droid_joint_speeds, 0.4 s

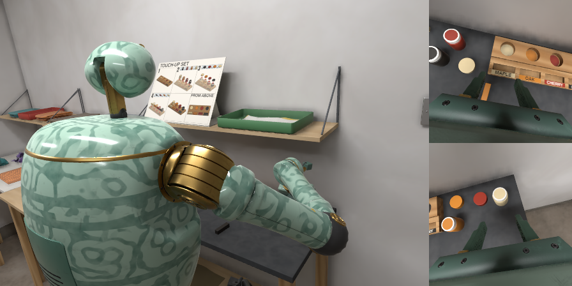R joints 49 37 -51 97 56 -90 -107, 590 -229 81, 57 -1 -82, -2 -100 1, 62. L joints 43 39 -41 96 58 -87 -118, 591 271 81, 56 0 -83, -1 -100 -1, 62. Torso joints 363. Base. Camera -308 -576 613, 74 61 -28, 61 -79 -9

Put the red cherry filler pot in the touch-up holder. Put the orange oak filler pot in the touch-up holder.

[0.00, 0.01, 0.00, 0.00, 0.00, 0.01, -0.01, 0.43, 0.01, -0.01, 0.00, 0.01, 0.00, -0.02, 0.02, 0.43, 0.000, 0.000, 0.143, 0.001]
